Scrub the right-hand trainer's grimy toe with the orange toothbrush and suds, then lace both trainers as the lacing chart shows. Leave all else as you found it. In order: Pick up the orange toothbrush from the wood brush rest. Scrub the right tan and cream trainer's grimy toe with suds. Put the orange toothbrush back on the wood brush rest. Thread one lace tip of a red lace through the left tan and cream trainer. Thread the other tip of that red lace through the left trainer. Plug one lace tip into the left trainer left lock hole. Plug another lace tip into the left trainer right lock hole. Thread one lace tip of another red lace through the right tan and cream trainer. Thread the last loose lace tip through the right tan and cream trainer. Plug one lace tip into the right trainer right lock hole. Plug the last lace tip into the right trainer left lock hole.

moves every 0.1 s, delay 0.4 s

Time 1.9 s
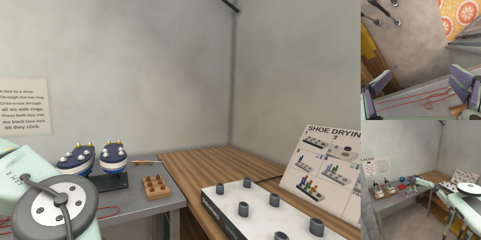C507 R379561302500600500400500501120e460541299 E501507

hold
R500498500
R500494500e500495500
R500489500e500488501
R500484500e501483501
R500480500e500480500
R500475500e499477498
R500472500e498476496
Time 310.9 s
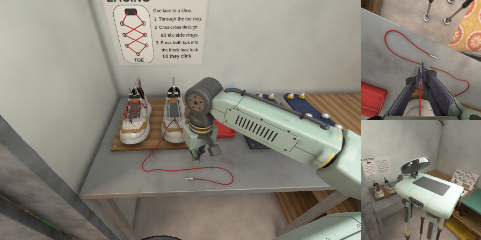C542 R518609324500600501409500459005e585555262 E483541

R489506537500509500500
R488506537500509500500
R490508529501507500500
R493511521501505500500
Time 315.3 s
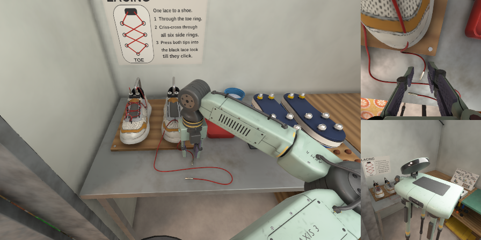C542 R514617339500600500599500514029e581571280 E483541

R500508500500501500500
R500508500500500500485
R500505500
R500502500
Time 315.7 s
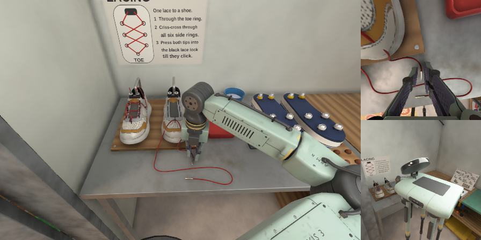C542 R516618339500600500598500482015e582571278 E483541

hold
hold
hold
hold
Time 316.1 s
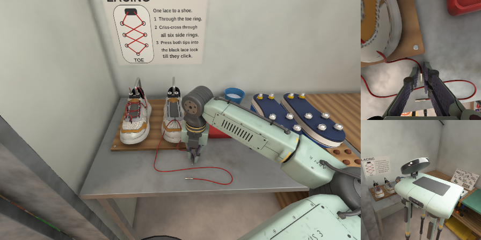C542 R516621338500600500598500481008e582572278 E483541

hold
R500484502500502500500
R499466505500505500500e496475504
R496455508500518500500e492453504
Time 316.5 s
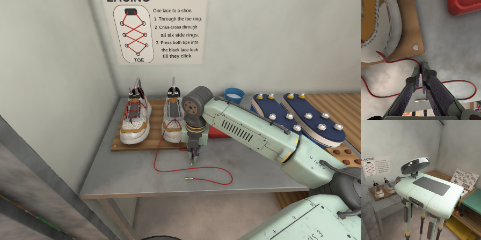C542 R516621339500600500598500481005e582572278 E483541

R494455512500531500500e488450506
R491457517502539499500e485457509
R490463523505541498500e483466513
R489471532511540496500e481473517
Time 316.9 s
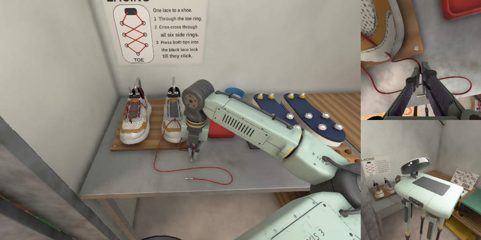C542 R516614339500600500597500477005e581567278 E483541

R487477540516539494500e477472520
R485484545520537493500e476480524
R483490545523532494500e477497531
R478499536523523494500e479502529
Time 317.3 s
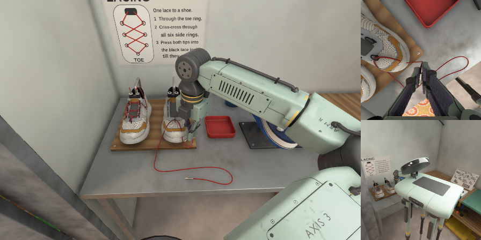C542 R513596346502600503573500431005e575549282 E483541

R477508523518513494500
R485512513511505495500
R495513509505502498500
R501509504502500500500
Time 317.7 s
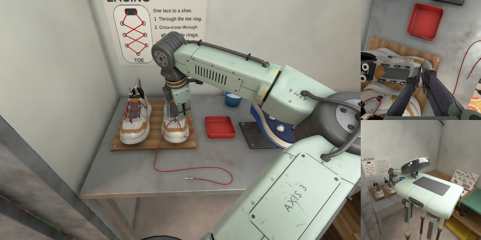C542 R506589365518595524528519406005e565542294 E483541

hold
hold
R500500500
hold
